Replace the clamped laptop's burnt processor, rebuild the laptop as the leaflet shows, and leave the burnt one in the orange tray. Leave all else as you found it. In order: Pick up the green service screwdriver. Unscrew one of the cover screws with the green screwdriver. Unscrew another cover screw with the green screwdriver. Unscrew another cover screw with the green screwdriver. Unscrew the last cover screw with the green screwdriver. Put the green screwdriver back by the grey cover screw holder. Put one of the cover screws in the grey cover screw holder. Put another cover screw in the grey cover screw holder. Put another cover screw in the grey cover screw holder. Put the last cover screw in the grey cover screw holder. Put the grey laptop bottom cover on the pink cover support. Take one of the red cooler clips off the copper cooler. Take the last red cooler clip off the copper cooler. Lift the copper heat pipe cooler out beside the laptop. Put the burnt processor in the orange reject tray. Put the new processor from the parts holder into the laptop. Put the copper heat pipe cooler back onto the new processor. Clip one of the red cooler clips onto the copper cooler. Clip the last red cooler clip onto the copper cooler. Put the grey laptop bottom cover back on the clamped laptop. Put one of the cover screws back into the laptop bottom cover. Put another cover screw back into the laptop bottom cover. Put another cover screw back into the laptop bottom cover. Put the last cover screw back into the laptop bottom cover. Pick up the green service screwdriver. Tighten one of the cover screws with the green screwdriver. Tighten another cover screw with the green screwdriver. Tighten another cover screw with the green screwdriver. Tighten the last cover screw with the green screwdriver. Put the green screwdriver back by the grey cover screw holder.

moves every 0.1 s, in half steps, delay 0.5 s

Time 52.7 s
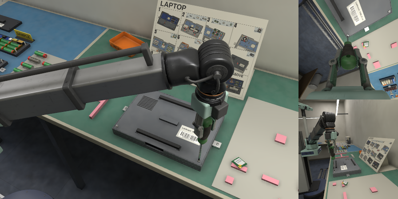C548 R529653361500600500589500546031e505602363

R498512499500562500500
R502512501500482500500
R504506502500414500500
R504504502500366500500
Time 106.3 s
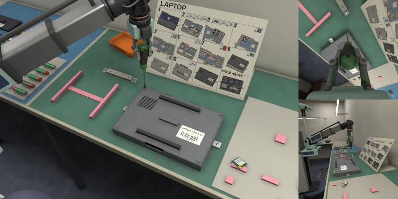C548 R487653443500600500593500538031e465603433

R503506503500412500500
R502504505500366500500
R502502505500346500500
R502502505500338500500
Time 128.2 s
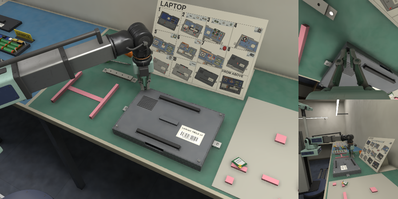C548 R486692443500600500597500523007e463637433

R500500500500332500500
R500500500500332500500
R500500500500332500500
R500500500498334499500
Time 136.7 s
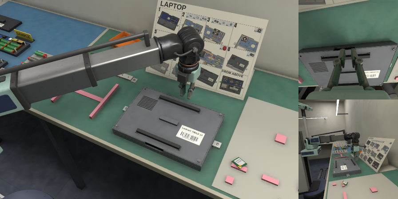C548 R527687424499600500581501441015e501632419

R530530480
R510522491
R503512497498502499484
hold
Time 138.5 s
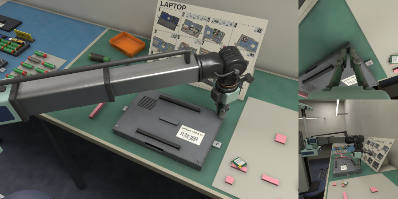C548 R553693406500600500555500417007e528637402

R500500500500334500500
R500500500500334500500
R500500500500334500500
R500500500500332500500
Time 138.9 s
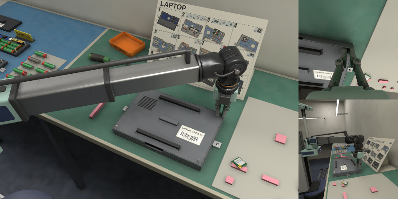C548 R553693406500600500599500486007e528637402

R500500500500332500500
R500500500500332500500
R500500500500334500500
R500500500500334500500
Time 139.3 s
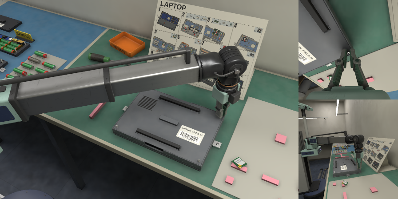C548 R553693406500600500574500568007e528637402

R500500500500334500500
R500500500498334499500
R500500500498334499500
R500498500500334500500
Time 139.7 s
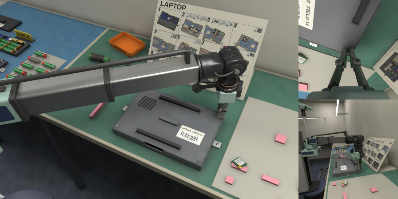C548 R553693406500600500493500600007e528637402

R500496500500334500500
R500494500500342500500
R500496500500382500500
R500498500500430500500
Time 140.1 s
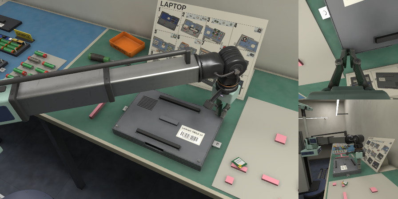C548 R553693406500600500419500558007e528637402

hold
hold
hold
hold
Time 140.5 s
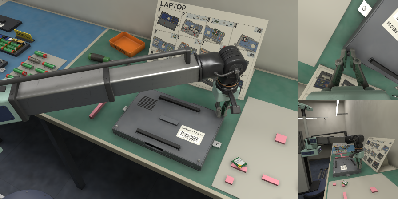C548 R553692406500600500403500474007e528636402

R493476506500506500500
R482458512500516500500
R456456532500538500500
R429472551500560500500
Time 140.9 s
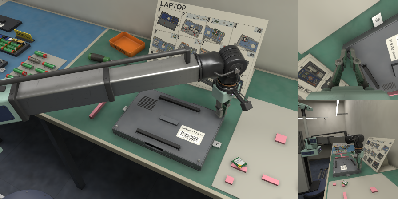C548 R553692406500600500415500447007e528636402

R401490571500586500500
R381498587500606500500
R367498596500618500500
R361500600500624500500
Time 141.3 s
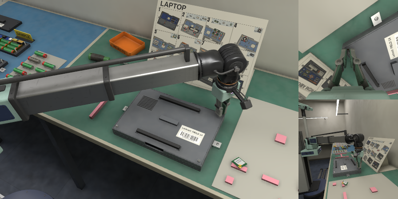C548 R552689407500600500414500449007e527634403

R358500601502626501500
R360500602502628501500
R359500604502628501500
R359500604502628501500
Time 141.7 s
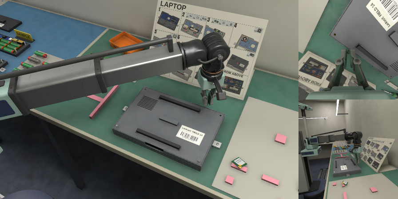C548 R539686416500600500401500485007e514631411

R357500603500628500500
R358500601502628501500
R361500598501624503500
R370500593501618503500
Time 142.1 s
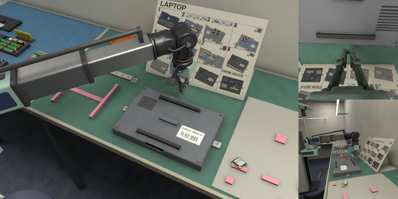C548 R518686432501600500413501549007e493631424

R389500579501602503500
R410504564500584500500
R426514552500568500500
R438526545500558500500
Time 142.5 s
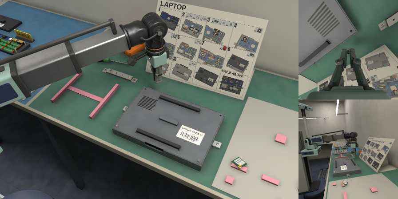C548 R498686446501600500456501590007e472631438

R453544535502544501500
R468556524500530500500
R482550512
R491532507500508500500
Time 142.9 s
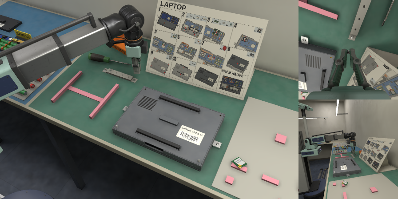C548 R477686461500600500520500598007e456631449

hold
hold
hold
hold
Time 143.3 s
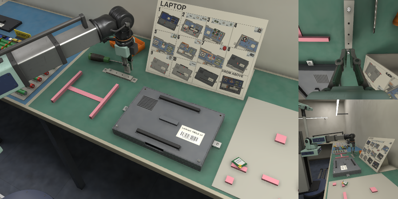C548 R469691467500600500545500589007e448636453

R501508498
R501516498
R501520498
R500518500
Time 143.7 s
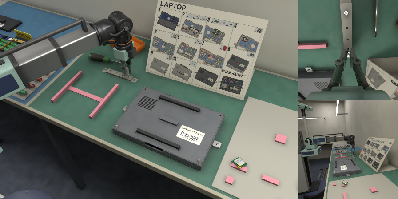C548 R468695468500600500548500588007e447639454

R500512500
hold
hold
hold
R500500500500500500510
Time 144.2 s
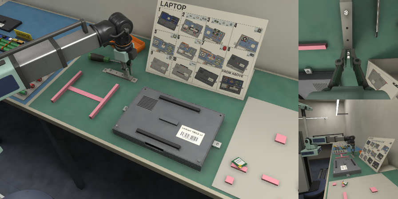C548 R468697468500600500548500588007e447641454

R500500500500500500508
hold
hold
hold
hold
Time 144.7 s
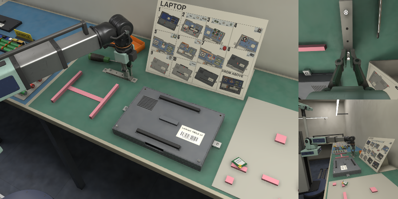C548 R468699468500600500548500588007e447642454

hold
hold
hold
R504468491500506500500
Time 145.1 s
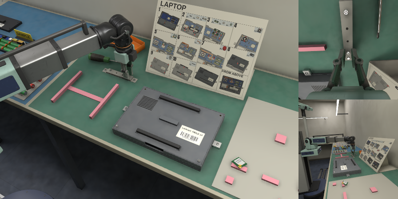C548 R468699468500600500548500588015e447642454

R511440479500514500500
R524432458500526500500
R535448437500540500500
R553470409500560500500
R566484384500576500500
R576492365500588500500
R583496355500596500500
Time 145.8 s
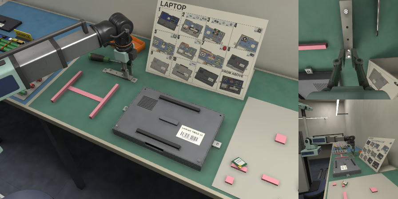C548 R468697467500600500549500587015e447639453

R585498349500600500500
R588498346500602500500
R588498346498602499500
R588498346498602499500
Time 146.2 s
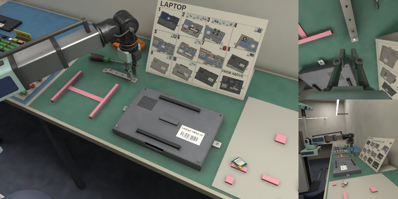C548 R475689455500600500572500570015e453634443

R586498345498602499500
R586498345498602499500
R586498345500602500500
R586498345500602500500
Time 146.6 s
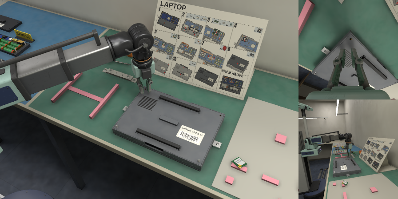C548 R488688432500600501597500524015e465633423

R586498345500602500500
R586498345498602499500
R584498351498598499500
R579500362498590499500
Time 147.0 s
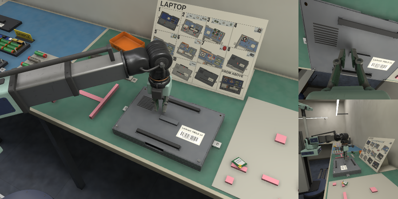C548 R502688408500600500595500470015e478633403

R565510386498574499500
R549522414498558499500
R529528447498536499500
R514530471
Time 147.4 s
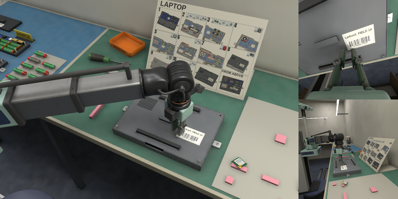C548 R515687384500600501566501425015e491632382

R506522490
R501512498500502500484
hold
R500502500
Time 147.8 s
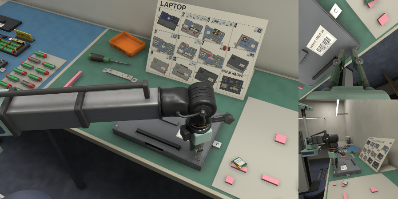C548 R526688365500600500528500404015e502633366

hold
hold
hold
R500500500500450500500
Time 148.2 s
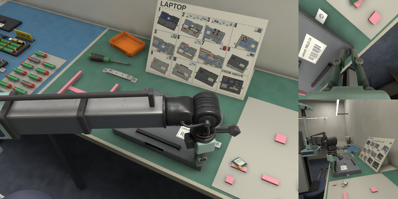C548 R528692361500600500520500402015e503636363

R500500500500402500500
R500500500500360500500
R500500500500344500500
R500500500500336500500
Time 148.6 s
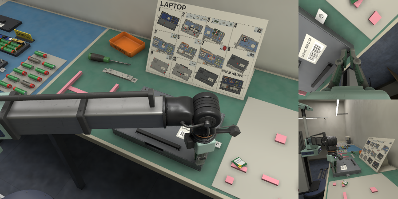C548 R528692361500600500519500402007e503637363

R500500500500334500500
R500500500500334500500
R500500500500334500500
R500500500500334500500
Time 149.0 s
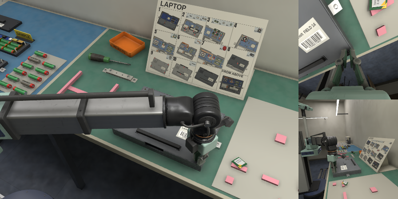C548 R528692361500600500563500423007e503637363

R500500500500334500500
R500500500500334500500
R500500500500332500500
R500500500500332500500
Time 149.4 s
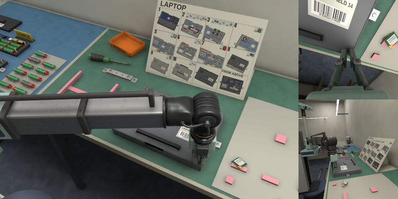C548 R528692361500600500600500499007e503636363

R500500500500332500500
R500500500500334500500
R500500500500334500500
R500500500500334500500
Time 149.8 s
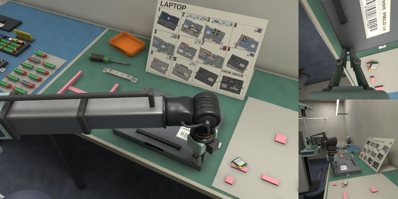C548 R528692361500600500564500577007e503636363

R500500500500334500500
R500500500500334500500
R500500500500334500500
R500496500500334500500
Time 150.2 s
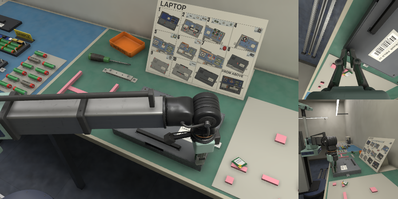C548 R528692361500600500480500598007e503636363

R500494500500340500500
R500494500500382500500
R500498500500430500500
hold
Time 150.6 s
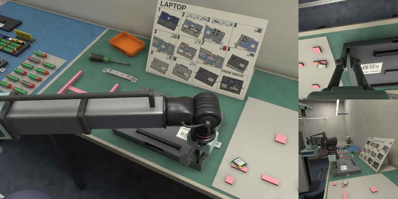C548 R528692361500600500411500547007e503636363

R500500500
hold
hold
R494478510500506500500
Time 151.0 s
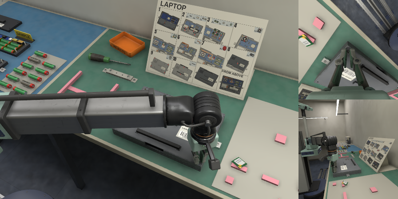C548 R528692361500600500404500471007e504636363

R485460526500516500500
R465460559500538500500
R444474592500558500500
R426490621500576500500
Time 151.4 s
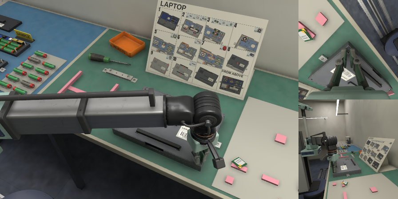C548 R528692361500600500407500464007e504636363

R415496636500586500500
R409498644500592500500
R409500646500594500500
R410500649500596500500
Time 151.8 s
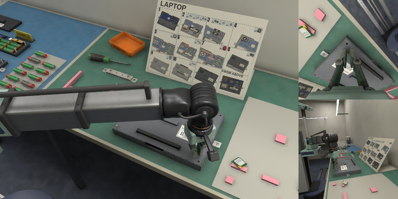C548 R525687366500600500403500474007e502632366

R410500649500596500500
R410500649502596501500
R409500646502596501500
R409500646502596501500
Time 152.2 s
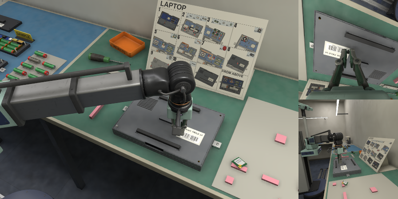C548 R514686384500600500401500513007e490631383

R408500648500596500500
R410500649500596500500
R410500649500596500500
R410500649502596501500
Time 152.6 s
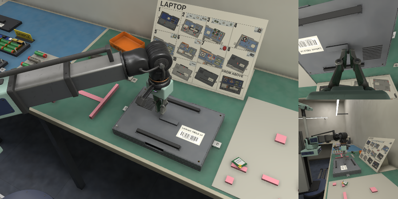C548 R499686410500600499424500565007e476631403

R410500647502596501500
R415502636502590501500
R422504624502582501500
R433512609502572501500
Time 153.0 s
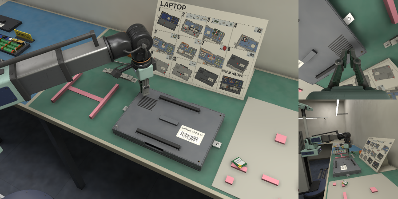C548 R485686433500600499465501594007e463631422

R444524592502560501500
R459544567500544500500
R473558543500530500500
R486548524
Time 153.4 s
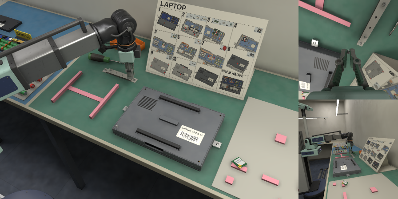C548 R471686455500600499514501599007e451631441

R494530510
hold
hold
R500502500
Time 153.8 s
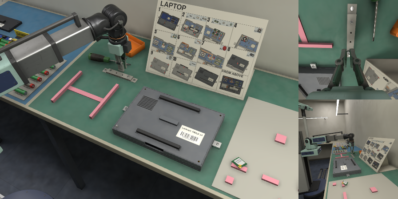C548 R462690469500600500544501590007e443634454

hold
R500502500
R500508500
R500516500
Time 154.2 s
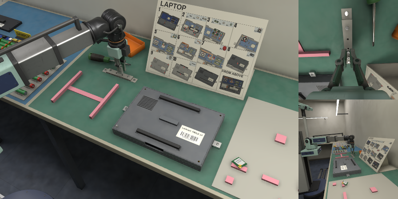C548 R461695471500600500548500588007e441639457

R500520500
R500518500
R500512500
hold
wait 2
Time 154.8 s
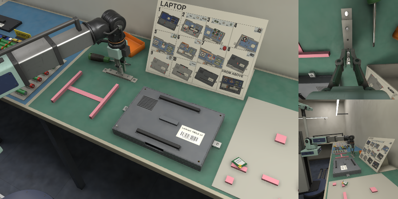C548 R461696471500600500548500588007e441640457

R500500500500500500510
R500500500500500500508
hold
hold
